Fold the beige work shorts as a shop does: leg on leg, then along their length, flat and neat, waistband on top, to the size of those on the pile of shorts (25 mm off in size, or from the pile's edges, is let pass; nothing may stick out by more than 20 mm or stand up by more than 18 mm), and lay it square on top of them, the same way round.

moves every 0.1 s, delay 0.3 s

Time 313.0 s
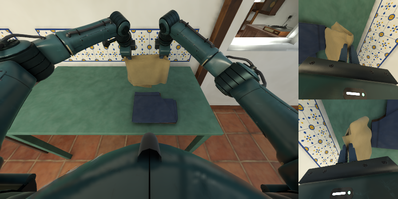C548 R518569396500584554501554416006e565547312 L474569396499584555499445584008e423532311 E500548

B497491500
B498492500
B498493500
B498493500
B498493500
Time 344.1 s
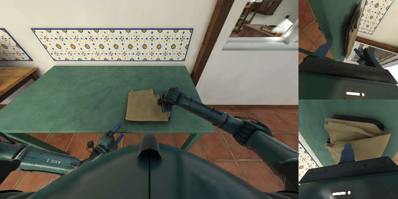C548 R520626351491587549516550415000e590587286 L464631316546522586510402519099e382570271 E500548

R500501500
R500503500
R500506500
R500506500
R500506500
R500506500
R500506500
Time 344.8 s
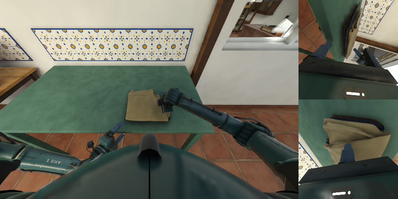C548 R520628351491587549516550415000e590587286 L464631316546522586510402519099e382570271 E500548

R500506500
R500506500
R500506500
R500506500
R500506500
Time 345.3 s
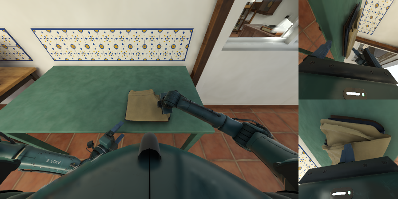C548 R520631351491587549516550415000e589588285 L464631316546522586510402519099e382570271 E500548

R500506500
R500506500
R500506499
R500506499
R500506500
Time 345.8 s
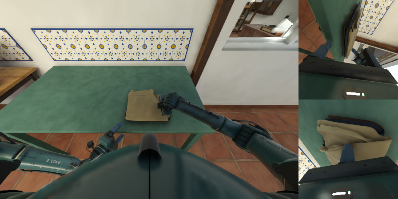C548 R520634351491587549516550415000e589589284 L464631316546522586510402519099e382570271 E500548

R500500500500500500500
hold
hold
hold
hold
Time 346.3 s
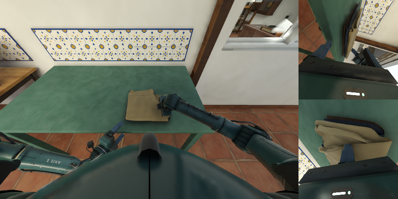C548 R520634351491586549515550415000e589589284 L464631316546522586510402519099e382570271 E500548

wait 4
R500499500
R500491500
R500483501
R497480506
R494482513
R491489519
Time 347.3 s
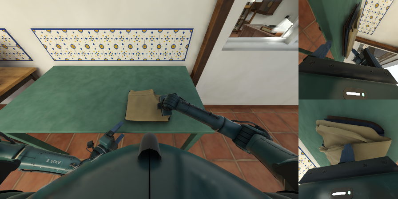C548 R520632351491587549515550415000e589588285 L464631316546522586510402519099e382570271 E500548

R491496520
R494500513
R498500505
hold
hold
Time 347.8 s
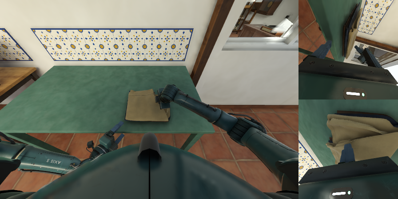C548 R517626359491587549515550415000e584586290 L464631316546522586510402519099e382570271 E500548

R500501500
R500504500
R500506500
R500506500
R500506500
R500506500
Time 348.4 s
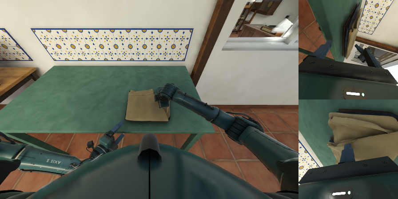C548 R516627359491587549515550415000e584586290 L464631316546522586510402519099e382570271 E500548

R500506500
R500506500
R500506500
R500506500
R500506500
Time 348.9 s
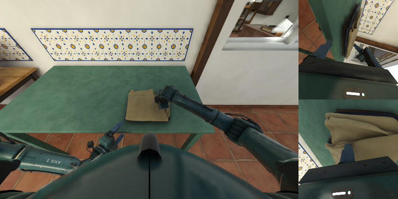C548 R516630359491587549515550415000e583587289 L464631316546522586510402519099e382570271 E500548

R500506500
R500506500
R501506500
R501506500
R501507500
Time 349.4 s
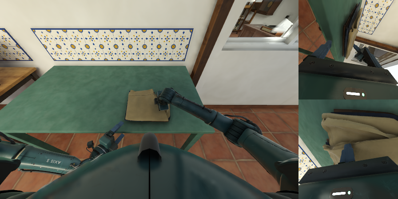C548 R516634359491587549515550415000e583588289 L464631316546522586510402519099e382570271 E500548

R501508499
R500500500
hold
hold
R501501500
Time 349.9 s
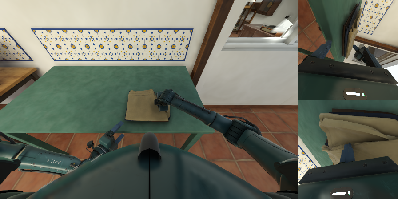C548 R516635359491586550515551415000e583589289 L464631316546522586510402519099e382570271 E500548

hold
hold
hold
R501501499
hold
R501500500
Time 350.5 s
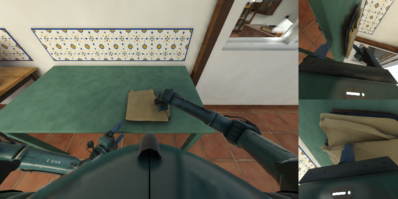C548 R516634359491586549515550415000e583588289 L464631316546522586510402519099e382570271 E500548

R501491500
R500482501
R498478505
R495481509
R491488519
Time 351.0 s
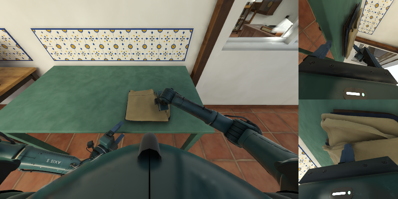C548 R517631359491586549515550415000e583587289 L464631316546522586510402519099e382570271 E500548

R488496524
R491499518
hold
hold
hold
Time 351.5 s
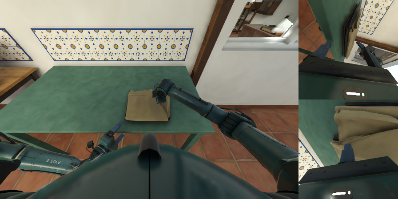C548 R513626367491587549515550415000e577584295 L464631316546522586510402519099e382570271 E500548

R500501500
R500503500
R500505500
R500506500
R500506500
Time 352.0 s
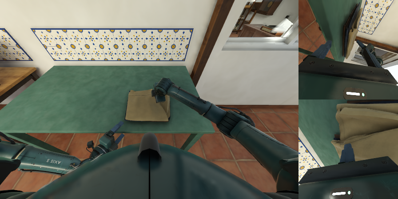C548 R513626368491587549515550415000e577584295 L464631316546522586510402519099e382570271 E500548

R500506500
R500506500
R500506500
R500506500
R500506500
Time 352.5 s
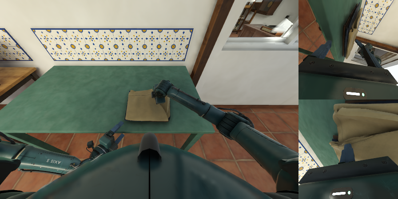C548 R512629368491586549515550415000e576585294 L464631316546522586510402519099e382570271 E500548

R500506500
R500506500
R500506500
R500506500
R500506500
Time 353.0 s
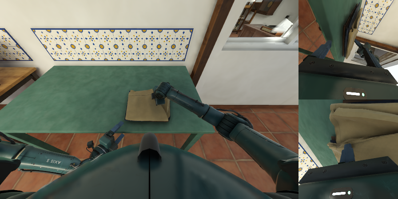C548 R512632368491587549515550415000e576586294 L464631316546522586510402519099e382570271 E500548

R500506500
R500506499
R500507499
R500500500
hold
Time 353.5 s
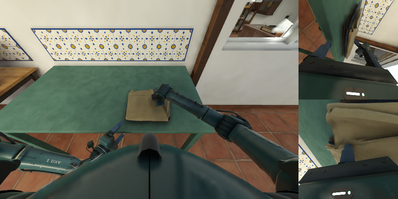C548 R512634368491586550515551415000e576587293 L464631316546522586510402519099e382570271 E500548

hold
hold
hold
hold
hold
R500501499
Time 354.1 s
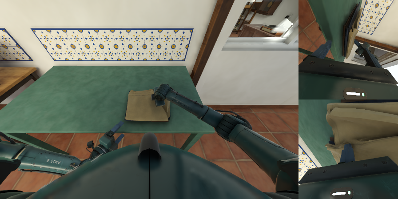C548 R512634368491586550515550415000e576587293 L464631316546522586510402519099e382570271 E500548

hold
R501500500
R500491500
R500482501
R498478505
R495480510
R492488515
R491496518
R491500519
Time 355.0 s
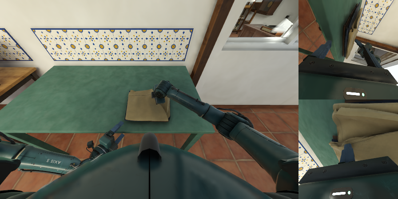C548 R512627369491586549516550415000e575584296 L464631316546522586510402519099e382570271 E500548

R492500517
R495499511
hold
hold
hold
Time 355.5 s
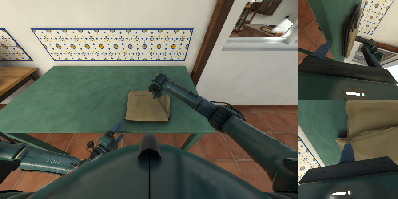C548 R508625378491587549516550415000e567580300 L464631316546522586510402519099e382570271 E500548

R500501500
R500503500
R500505500
R500506500
R500506500
R500506500
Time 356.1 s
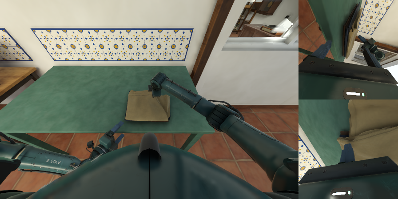C548 R508626378491586549515550415000e567581300 L464631316546522586510402519099e382570271 E500548

R500506500
R500506500
R500506500
R500506500
R500506500
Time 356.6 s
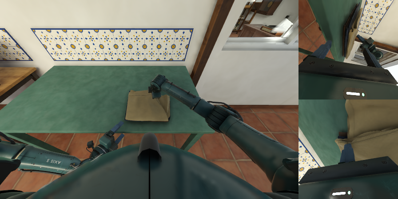C548 R508629378491587549515550415000e566582299 L464631316546522586510402519099e382570271 E500548

R500506500
R500506500
R500506500
R500506500
R500506499
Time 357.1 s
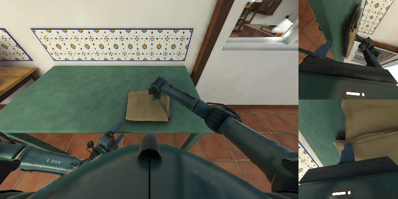C548 R508632378491587549515550415000e566583298 L464631316546522586510402519099e382570271 E500548

R500506499
R500507500
R500508500
R500500500
hold
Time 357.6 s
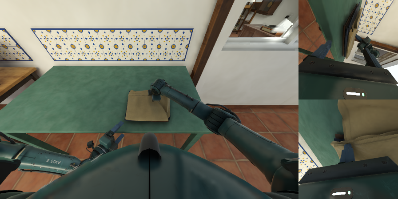C548 R507634379491586550515551415000e565583298 L464631316546522586510402519099e382570271 E500548

R500501500
hold
hold
hold
hold
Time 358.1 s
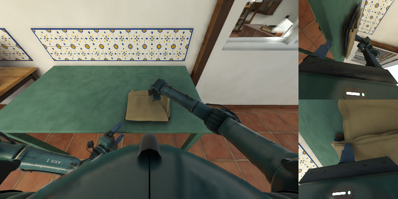C548 R507634379491586550516550415000e566583298 L464631316546522586510402519099e382570271 E500548

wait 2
R500500500
R500491500
R500481501
R498475505
R497476511
R495485516
R494495519
